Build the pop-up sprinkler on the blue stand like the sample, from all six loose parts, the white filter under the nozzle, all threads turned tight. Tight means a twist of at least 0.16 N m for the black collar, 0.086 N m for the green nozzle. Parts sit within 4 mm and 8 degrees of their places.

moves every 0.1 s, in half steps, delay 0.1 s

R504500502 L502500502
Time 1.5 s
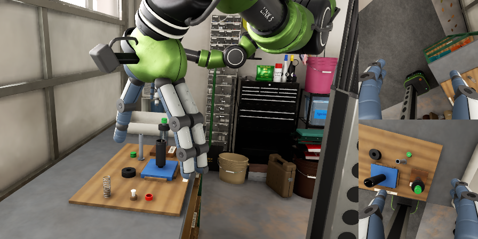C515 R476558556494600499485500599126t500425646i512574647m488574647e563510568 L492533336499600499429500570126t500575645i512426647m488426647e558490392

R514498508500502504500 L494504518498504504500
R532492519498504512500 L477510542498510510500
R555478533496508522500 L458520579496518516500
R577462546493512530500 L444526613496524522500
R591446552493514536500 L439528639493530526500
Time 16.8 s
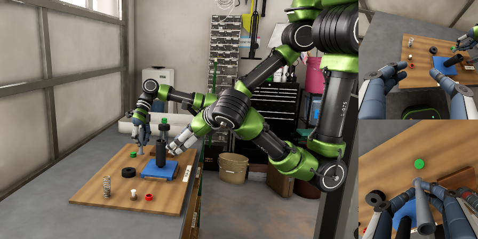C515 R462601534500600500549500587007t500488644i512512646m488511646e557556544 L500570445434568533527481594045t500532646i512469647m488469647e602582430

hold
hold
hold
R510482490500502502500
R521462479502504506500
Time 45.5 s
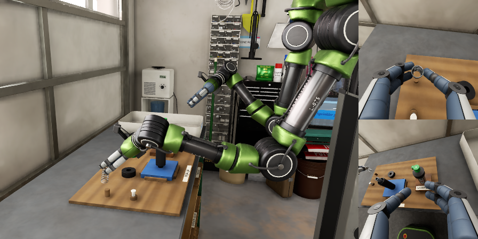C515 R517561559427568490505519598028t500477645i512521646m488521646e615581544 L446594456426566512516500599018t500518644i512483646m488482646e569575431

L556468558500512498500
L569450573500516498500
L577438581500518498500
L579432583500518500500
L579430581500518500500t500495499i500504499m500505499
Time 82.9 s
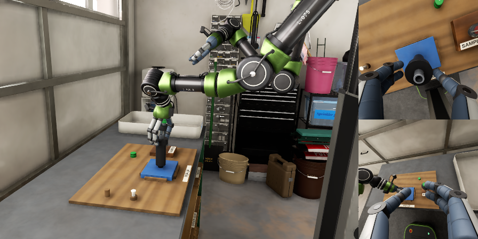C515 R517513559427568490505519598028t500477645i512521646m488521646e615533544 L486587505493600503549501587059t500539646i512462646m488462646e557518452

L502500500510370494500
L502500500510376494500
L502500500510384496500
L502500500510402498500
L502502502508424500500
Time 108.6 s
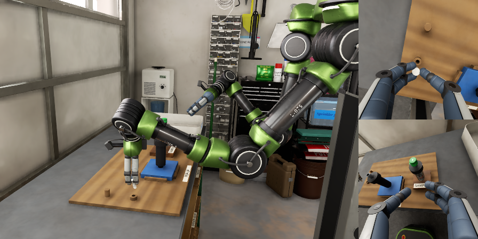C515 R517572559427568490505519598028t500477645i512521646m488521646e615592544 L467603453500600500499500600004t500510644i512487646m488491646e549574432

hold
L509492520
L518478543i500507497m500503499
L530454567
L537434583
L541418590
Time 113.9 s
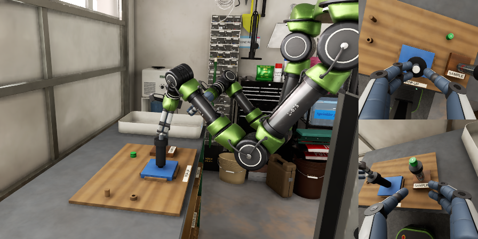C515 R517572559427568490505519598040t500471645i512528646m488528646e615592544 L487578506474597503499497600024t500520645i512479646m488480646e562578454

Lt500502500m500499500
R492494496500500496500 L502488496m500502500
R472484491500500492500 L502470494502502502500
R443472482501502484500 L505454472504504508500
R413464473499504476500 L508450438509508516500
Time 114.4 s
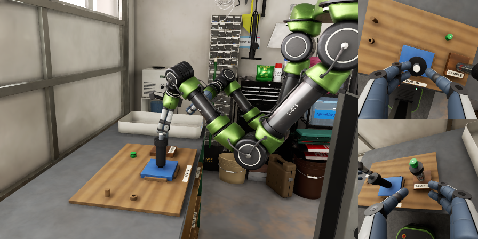C515 R515570559429570490506519598040t500471645i512528646m488528646e612591546 L487576505473596503500497600028t500523645i512478646m488477647e561578454

R393464466499506470500 L511454406511510522500
R381472462499508468500 L514464386515512527500
R377486462499508466500 L516470379515512529500
R377502462499508466500 L519476375513514528500
R379520464501508468500 L518478377513512528500
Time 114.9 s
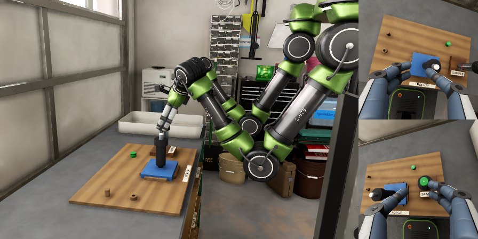C515 R491565552446584493514518597040t500471645i512528646m488528646e585584553 L488567486458590515509488599028t500523645i512478646m488478647e565582444

R383538464501508468500 L518482377511512528500
R389556468501508468500 L516484377511512530500
R399572470501508468500 L516486377511512530500
R409588475503508468500 L516488385511510528500
R421600477503508468500 L516490400509508524500
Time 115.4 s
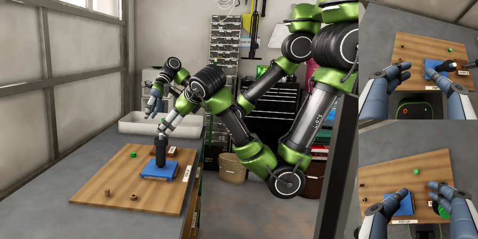C515 R468575546468595495524513596040t500471645i512528646m488528646e564571551 L491563460442577527521482596028t500523645i512478646m488478647e576588431

R433610482503508468500 L513494422507506518500
R443618484503508468500 L508498446503504514500
R454616490503508470500 L505500466502502508500
R468606493503506476500
R480584495503506482500
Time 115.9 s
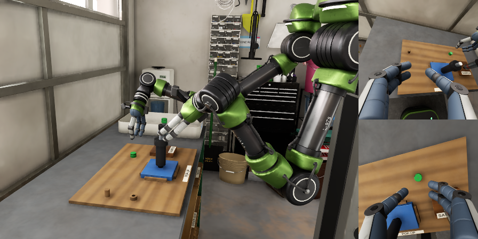C515 R455597542492600499531504595040t500471645i512528646m488528646e551559549 L493561447434568532527481594028t500523645i512478646m488478647e583589426

R490562498502504488500
R494536500500502492500
hold
R502508502
hold
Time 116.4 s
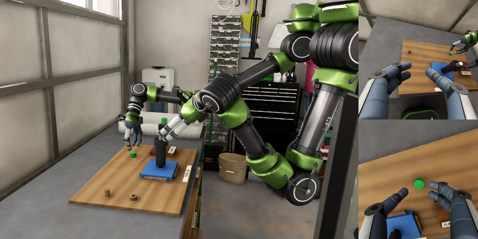C515 R453607541500600500533500594040t500471645i512528646m488528646e545551548 L493561446434568532527481595028t500523645i512478646m488478647e583589425

hold
hold
R502500500
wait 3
R502510500
R504520500502500500500
R504532500
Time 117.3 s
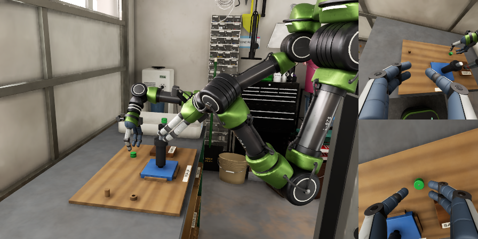C515 R453608541500600500533500594040t500471645i512528646m488528646e545551548 L493561446434568532527481595028t500523645i512478646m488478647e583589425

R504540500
R504540500
R502534500
R502526500
R502518500
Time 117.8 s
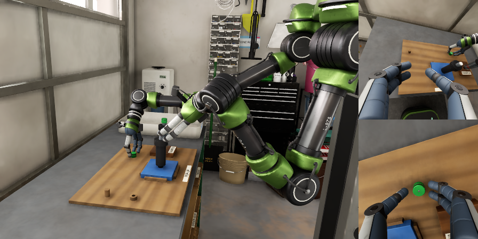C515 R453616541500600500533500594040t500471645i512528646m488528646e544550548 L493561446434568532527481595028t500523645i512478646m488478647e583589425

hold
hold
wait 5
Rt500508500i500492500m500492500
Rt500512500i500488500m500489500
Rt500508500i500492500m500492500
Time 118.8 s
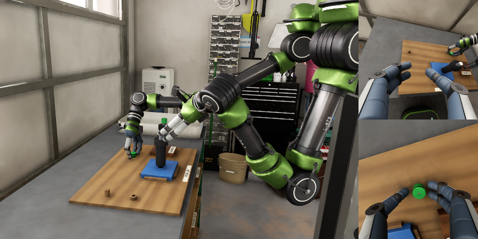C515 R453617541500600500533500594033t500475646i512525647m488525646e544550548 L493561446434568532527481595028t500523645i512478646m488478647e583589425

Rt500504499m500497500
Rt500503500i500497500m500498500
Ri500498500
Rt500506498i500496499m500496499
Rt500509497i500493498m500493498
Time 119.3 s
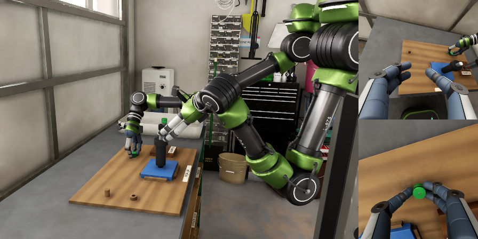C515 R453617541500600500533500594020t500482646i512518647m488519647e544550548 L493561446434568532527481595028t500523645i512478646m488478647e583589425

R504498500t500509496i500493497
R504490500i500492497m500492498
R504478500t500508497
R502466500
R502460500
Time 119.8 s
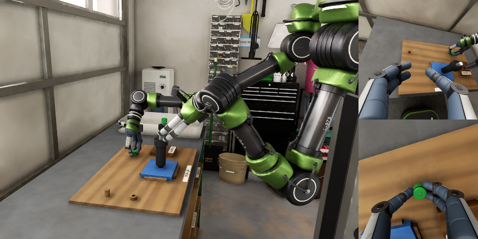C515 R453615541500600500533500594017t500484644i512517646m488518646e545551548 L493561446434568532527481595028t500523645i512478646m488478647e583589425

R502462500
R502470500
hold
hold
hold
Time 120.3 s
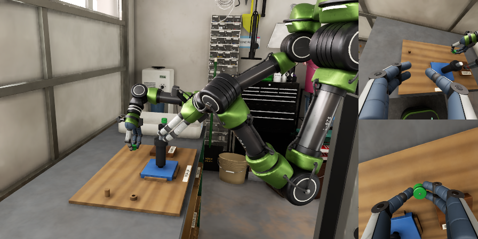C515 R453609541500600500533500594017t500484644i512517646m488518646e545551548 L493561446434568532527481595028t500523645i512478646m488478647e583589425

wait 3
R502496502 L502496500
R502486502e498482500 L502488500e496484500
R502476502e498470500 L502476500e496472500
R504464500e498456500 L502464500e498460500
R504456500e496448500 L504454500e496452500
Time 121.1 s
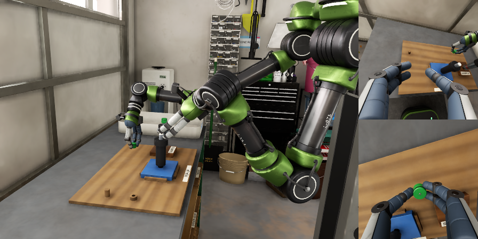C515 R453606541500600500533500594017t500484644i512517646m488518646e545550548 L493558446434568532527481595028t500523645i512478646m488478647e583588425

R504444500e496444500 L504444500e490446498
R502436500e496442500 L502438500e486444497
R502436500e496442500 L502438500e486444497
R502442500e496442500 L502442502e490444498
R502446500e496442500 L502446502e492444498
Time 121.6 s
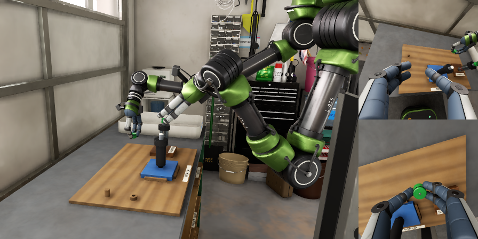C515 R453594541500600500533500594017t500484644i512517646m488518646e545539548 L493546446434568532526481595028t500523645i512478646m488478647e582577425

R502446500e496442500 L502448502e494446498
R502448500e496442500 L502450500e494446498
R502450500e496442500 L502452500e496446500
R504450500e496442500 L502448500e494446498
R504450500e496442500 L502448500e496446500
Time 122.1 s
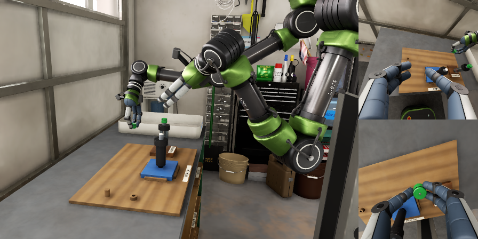C515 R453583541500600500533500594017t500484644i512517646m488518646e545528548 L493535446434568532527481595028t500523645i512478646m488478647e582566425

R504446500e496440500 L504446500e494444498
R502448500e496440500 L504448500e496444500
R502446500e496440500 L504446500e494444498
R502448500e496440500 L502448500e496446500
R502446500e496440500 L502448500e494444498
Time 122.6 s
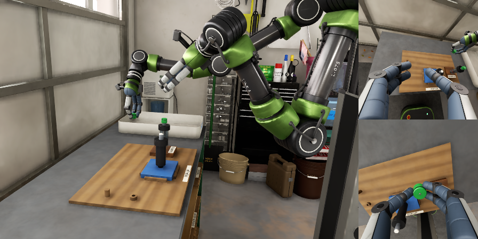C515 R453571541500600500533500594017t500484644i512517646m488518646e545517548 L493524446434568532527481595028t500523645i512478646m488478647e582555425

R502446502e496440500 L502448500e494444498
R504446502t500507498m500492497e496440500 L502448500e494444498
R504448502e496440500 L502448500e494444500
R504446500e496440500 L502446502e494444500
R502446500e496440500 L504446502e494444500
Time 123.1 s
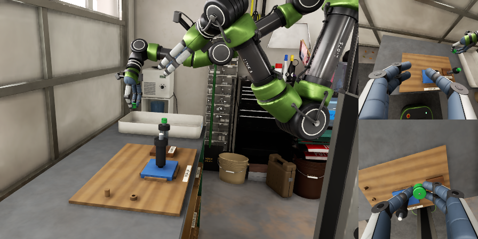C515 R453560541500600500533500594017t500483645i512517646m488517646e545506548 L493513446434568532527481595028t500523645i512478646m488478647e582543425

R502446500e496440500 L504446500e494444498
R502448500e496440500 L502448500e494444498
R504448500e496440500 L502450500e494444500
R504452500e496440500 L502452500e498446500
R504460500e496440500 L504460500e504448502
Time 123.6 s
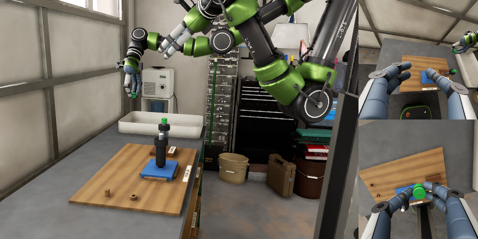C515 R453549541500600500533500594017t500483645i512517646m488517646e545494548 L493501446434568532527481595028t500523645i512478646m488478647e582532425

R502470500e496452500 L504470500e504460500
R502482500e496468500 Le500474500
hold
L502498500
hold
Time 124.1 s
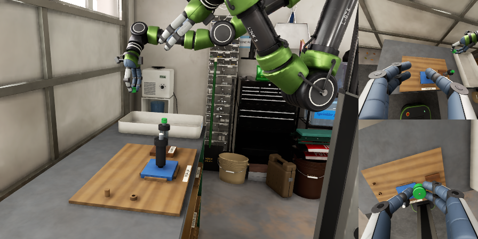C515 R453544541500600500533500594017t500483645i512517646m488517646e545487548 L493497446434568532527481595028t500523645i512478646m488478647e584525425

hold
hold
R506500498
R518502491500494504500
R531508477500486506500
R547520464500474510500
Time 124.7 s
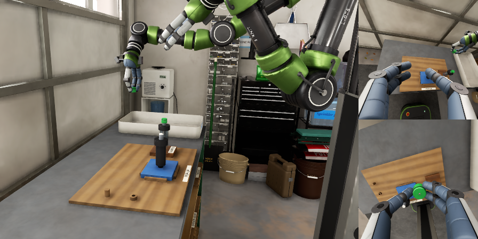C515 R453544541499600500532500595017t500483645i512517646m488517646e546488548 L493497446434568532527481595028t500523645i512478646m488478647e583525425

R560530452499468514500
R566540446499462516500
R568544444501460516500
R568548446501460516500
R566550446503460516500 L502500502
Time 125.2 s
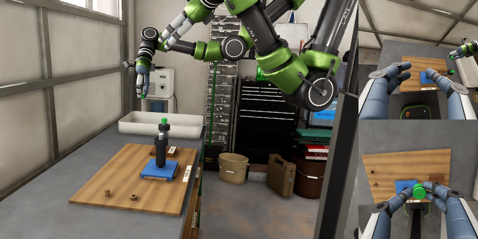C515 R464550531490599499510502599017t500483645i512517646m488517646e558502544 L493496446434568532527481595028t500523645i512478646m488478647e583525425

R566554448503460516500
R564554448505460516500
R564554448505460516500
R566552448505462516500
R566552448507462516500
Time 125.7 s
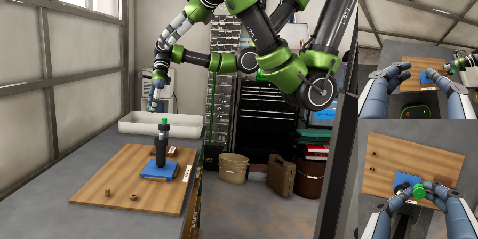C515 R477561520478598498481498598017t500483645i512517646m488517646e573513539 L493496446434568532527481595028t500523645i512478646m488478647e583525425

R564552448507462516500
R558546454507466516500
R549538462507472514500
R537526471506480510500t500508497i500494498
R525516481504486506500
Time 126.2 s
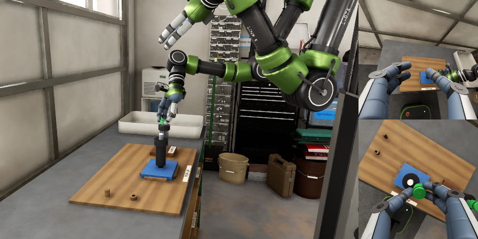C515 R489571510467594496458489590017t500483645i512517646m488517646e586520536 L493496446434568532527481595028t500523645i512478646m488478647e583525425

R514510491
hold
hold
hold
hold
hold
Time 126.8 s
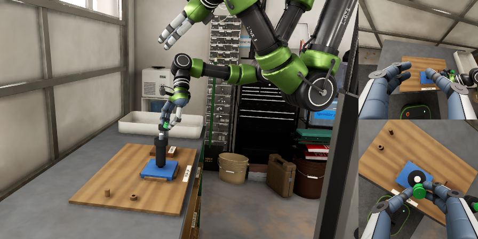C515 R492573507465594496453486587017t500483645i512517646m488517646e589521535 L493496446434568532527481595028t500523645i512478646m488478647e583525425

hold
R496506496
R488510492
R482516489502498500500
R480520489
R484522491
R490518494500500502500
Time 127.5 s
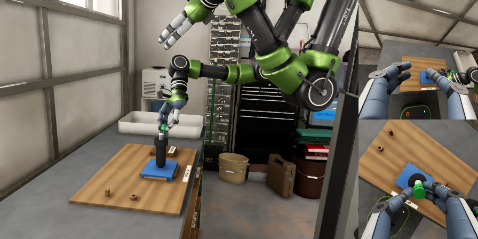C515 R489575506465594496452486587017t500483645i512517646m488517646e586520535 L493496446434568532527481595028t500523645i512478646m488478647e583525425

R496514498
R502512500
R502510500
R502508500
R500506500
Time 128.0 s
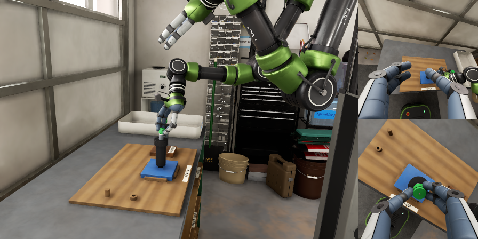C515 R488578505465594496452485587017t500483645i512517646m488517646e585519534 L493496446434568532527481595028t500523645i512478646m488478647e583525425

R498504500
R498502500500500498500
R496502500502500494500
R496502500505500482500
R492502498509500468500
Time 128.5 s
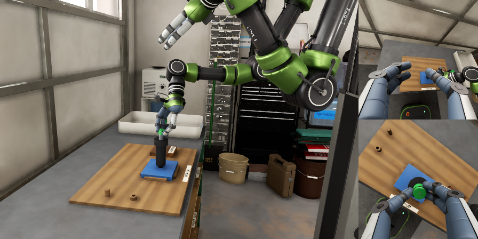C515 R487579505466594497452486587017t500483645i512517646m488517646e583519534 L493496446434568532527481595028t500523645i512478646m488478647e583525425

R492504498512500458500
R492502500510500456500
R496504500503500462500
R498504502497500470500
R500504504495500482500
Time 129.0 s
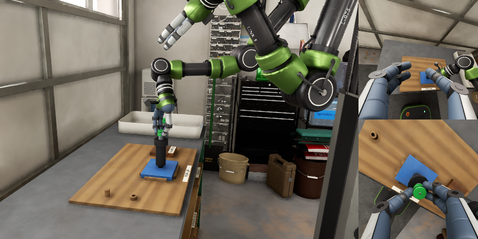C515 R486580504491600502449494586017t500483645i512517646m488517646e566508531 L492496446434568532527481595028t500523645i512478646m488478647e583525425

hold
hold
hold
hold
R504504502498512508500
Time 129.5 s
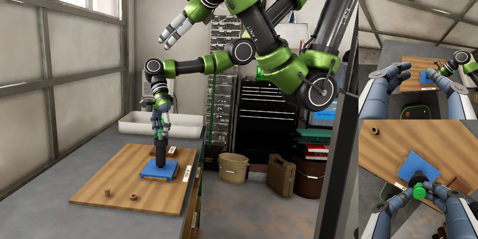C515 R486580504499600500449500586017t500483645i512517646m488517646e560504531 L493496446434568532527481595028t500523645i512478646m488478647e583525425

R504504502493526516500
R504502502493544514500
R504502502494562508500
R502502502492586502500
R502502502492608500500
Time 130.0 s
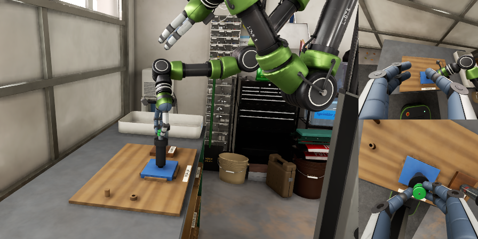C515 R486580505493600499474499596017t500483645i512517646m488517646e569510533 L493496446434568532527481595028t500523645i512478646m488478647e583525425

R502502502490620500500
R502502500490624500500
R502502500488622500500
R502502500490614502500
R502502500490596502500
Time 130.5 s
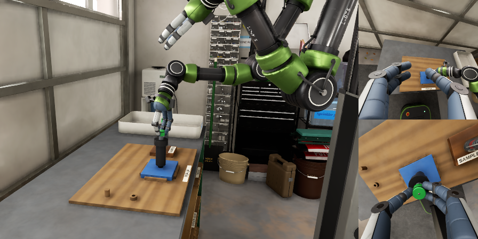C515 R485580505494600499555504584017t500483645i512517646m488517646e583518534 L493496446434568532527481595028t500523645i512478646m488478647e583525425

R502502500492574502500
R500502500496546502500
hold
Rt500509497i500495499
R502502500500502502500
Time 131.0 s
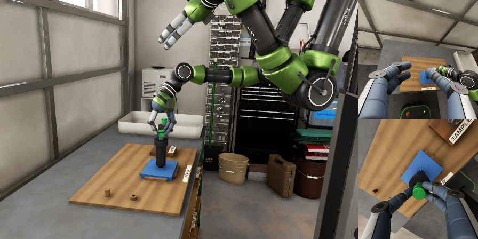C515 R485580505493600498584507554017t500483645i512516646m488517646e589521533 L493496446434568532527481595028t500523645i512478646m488478647e583525425

hold
hold
Rt500505499i500498500m500497499
R504502500500496502500t500501500i500499500m500499500
R504502500500494502500t500499500i500501500m500501500
R504500500500486502500t500497500i500503500m500503500
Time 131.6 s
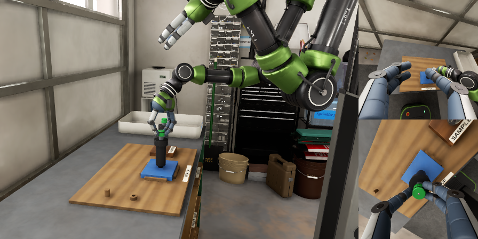C515 R485580505492600498584508554019t500482645i512517646m488517646e589521533 L493496446434568532527481595028t500523645i512478646m488478647e583525425

R504500500502466500500t500496500i500504500m500504500
R504500502506440500500
R502500502508408502500
R502500500508384502500t500498499i500502500m500502500
R502500500508368502500t500498500m500502501
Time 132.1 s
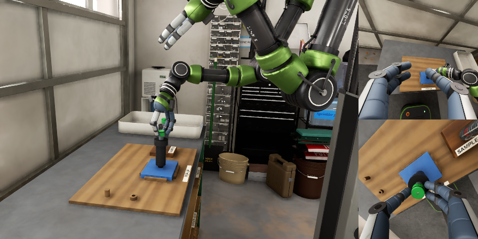C515 R486580505493600499557505582027t500477645i512521646m488521646e587520533 L493496446434568532527481595028t500523645i512478646m488478647e583525425

R500498500508362504500i500502500
R500498500508358504500
R500498500510358502500
R502498500510358502500
R504498498510360500500
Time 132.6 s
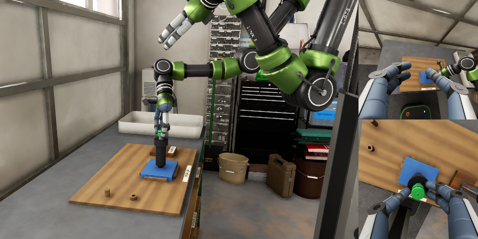C515 R486580505491600499462498592031t500476645i512523646m488523647e571512533 L493496446434568532527481595028t500523645i512478646m488478647e583525425

R504500498510360500500
R504498500510360500500
R504498500510360500500
R504498500512360502500
R504500500512360502500
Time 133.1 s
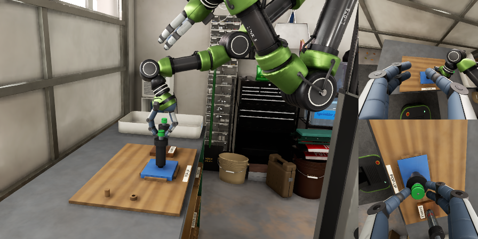C515 R486580505491600498402492516031t500476645i512523646m488523647e555498526 L493496446434568532527481595028t500523645i512478646m488478647e583525425

R506500500512360502500
R504500500512360502500
R504500500512360502500
R504500502514360503500
R504500504514360503500
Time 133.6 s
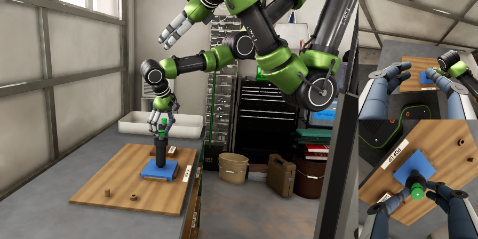C515 R486580505491600497435492425031t500476645i512523646m488523647e557498519 L493496446434568532527481595028t500523645i512478646m488478647e583525425

R504500504514360503500
R504500502514360503500
R504500504514366505500
R504500504512376504500
R504500504510396504500
